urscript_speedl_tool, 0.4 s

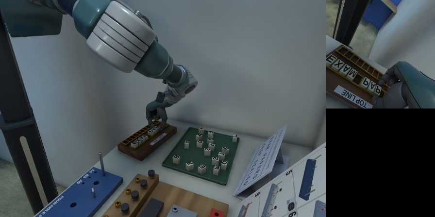R -31 391 694, 1 100 2, -81 0 58, 15, tips 15 27 124, 15 68 126, 6 44 67, -10 41 59, -22 40 54. Base. Camera 439, -1 41 91, 100 2 0

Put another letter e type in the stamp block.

speedl(in_tool([0.028, -0.081, -0.089, 0.02, 0.10, -0.46]), a=5)
rq_move(216)
set_thumb([0.000, 0.000, 0.000])
set_index([0.000, 0.000, 0.000])
set_middle([0.000, 0.001, 0.010])
set_ring([0.000, -0.002, 0.010])
set_little([-0.001, -0.002, 0.010])
set_base([0.000, 0.000, 0.000])
